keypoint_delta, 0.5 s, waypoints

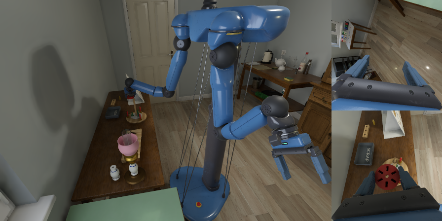R -355 623 1367, -21 78 59, 94 0 34, 64. L 397 439 327, 24 74 -63, -40 67 62, 94. Base. Camera 1668, -2 50 86, 100 5 0

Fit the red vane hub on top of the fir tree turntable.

R506502537510501503492501497 L500500500 B500500500
